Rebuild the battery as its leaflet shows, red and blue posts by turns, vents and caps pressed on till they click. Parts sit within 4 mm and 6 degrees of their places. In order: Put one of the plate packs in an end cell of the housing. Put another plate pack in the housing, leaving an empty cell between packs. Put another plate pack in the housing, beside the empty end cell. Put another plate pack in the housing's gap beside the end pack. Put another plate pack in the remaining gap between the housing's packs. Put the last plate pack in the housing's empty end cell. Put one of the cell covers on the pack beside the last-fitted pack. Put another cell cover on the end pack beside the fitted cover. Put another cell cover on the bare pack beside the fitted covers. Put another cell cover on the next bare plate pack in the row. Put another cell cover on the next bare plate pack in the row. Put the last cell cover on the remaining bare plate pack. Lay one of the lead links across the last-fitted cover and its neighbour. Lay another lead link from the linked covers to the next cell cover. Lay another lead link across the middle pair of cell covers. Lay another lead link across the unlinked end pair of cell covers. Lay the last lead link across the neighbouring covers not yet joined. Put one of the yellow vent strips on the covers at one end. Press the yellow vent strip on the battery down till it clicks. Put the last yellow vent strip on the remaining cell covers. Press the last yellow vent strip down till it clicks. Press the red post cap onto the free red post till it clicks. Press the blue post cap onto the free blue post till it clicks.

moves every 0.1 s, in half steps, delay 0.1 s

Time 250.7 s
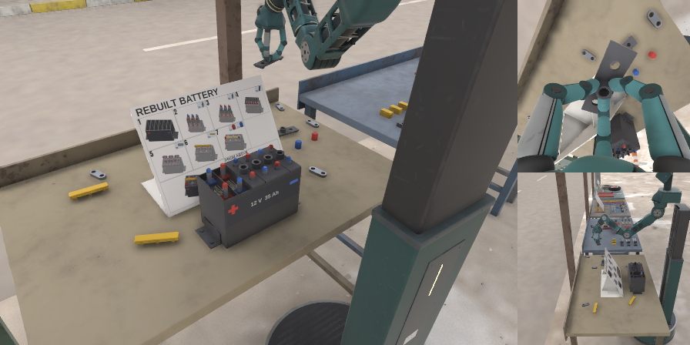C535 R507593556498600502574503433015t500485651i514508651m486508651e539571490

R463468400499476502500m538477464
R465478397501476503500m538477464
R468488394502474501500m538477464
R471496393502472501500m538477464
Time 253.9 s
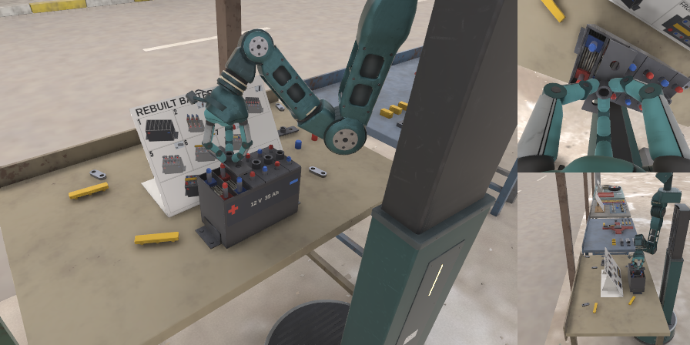C535 R482611429500600500585500552016t500484651i514508651m486508652e547596432

R500522500m528481478
R500520500m528481478
R500518500m528481478
R500518500500502500500m528481478
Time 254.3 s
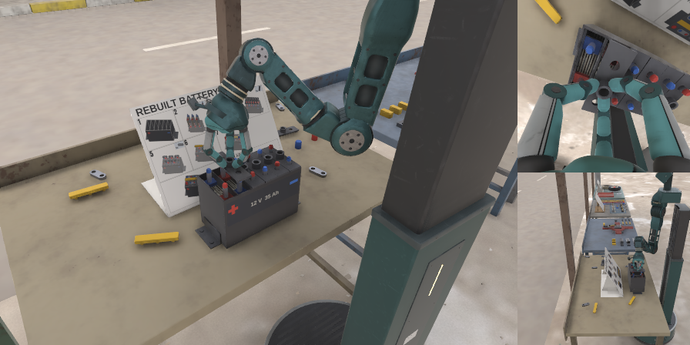C535 R483616429500600500587500550016t500484651i514508651m486508652e550597432

R500518500m528481478
R500518500m528481478
R500520500m528481478
R500520500m528481478
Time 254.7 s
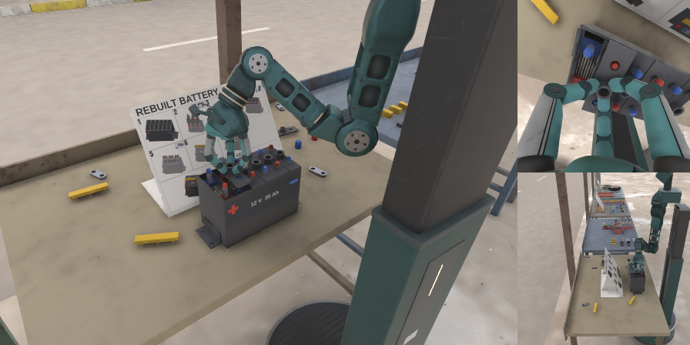C535 R483620429500600500587500549016t500484651i514508651m486508652e553597431

R500520500m528481478
R500518500m528481478
R500514500m528481478
Rm528481478
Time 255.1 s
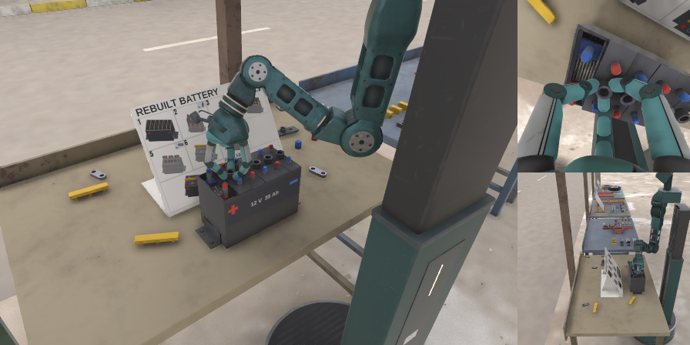C535 R483624429501600500587500549016t500484651i514508651m486508652e555597431

R500502500m528481478
Rm528481478
Rt499526485i468482475m532479474
Rt500522487i472484479m528481478
Rt500509496i488493494m512492494
Rt500499500i500500501m500500501
Rt500499500i501501500m499501500
Rt500499500i501501500m498501500
Rt500498499i501501499
Rt500495500i504502500m495503500
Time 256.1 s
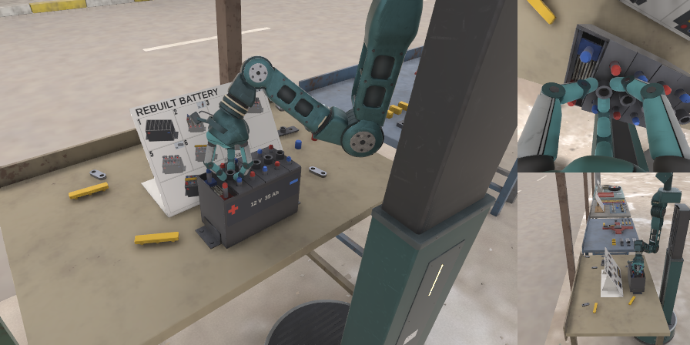C535 R483624429500600500587500549020t500482652i516510652m484509652e556597431

Rt500493500i506503500m493504500
Rt500495501i507504501m492505501
R500502500t500497501i507504501m492505501
R500500500i506504502m493504502
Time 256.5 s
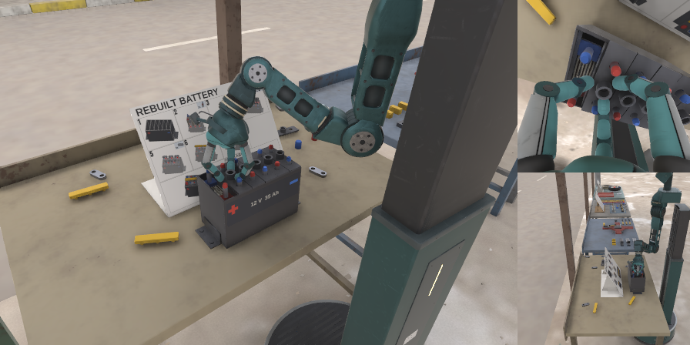C535 R483624429500600500587500549031t500475652i521512651m480512651e556597431

R500490500m494504502
R500476500i504502502
R500454504i499500500
R502438512500504500500i497498499m500500501
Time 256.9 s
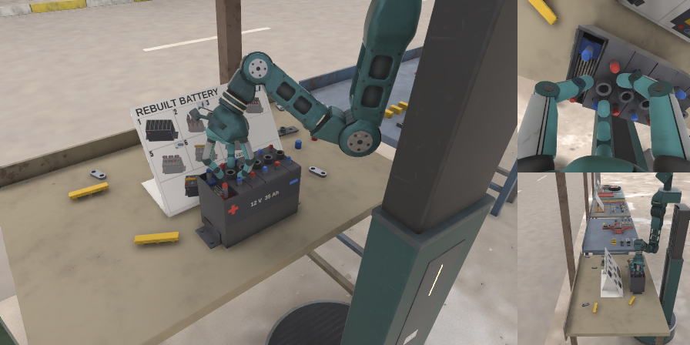C535 R483621429500600500587500549041t500474652i526515653m474515653e554597431

R507436542500512500500m503498500
R513444573501522498500i498499500m504498499
R516456593500528500500m504498499
R517466600499530502500
